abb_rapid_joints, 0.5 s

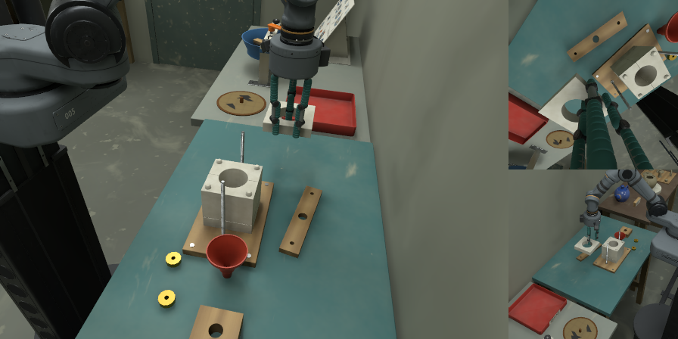R joints -1 -36 34 108 -11 43 21, 513 220 198, 1 1 -100, 7 -100 -1, 38. Torso joints 860. Base. Camera 612 -463 628, -19 75 -63, 96 28 5
MoveAbsJ [-0.6,-35.8,34.3,107.6,-11.0,43.1,20.8], vmax, fine, tool0;
g_MoveTo 37.8;
Set_torso [860.5];
Set_base [0.0,0.0,0.0];

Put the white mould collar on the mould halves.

MoveAbsJ [9.0,-38.7,17.7,125.3,-11.5,42.9,14.1], vmax, fine, tool0;
g_MoveTo 27.6;
Set_base [0.0,0.1,0.0];
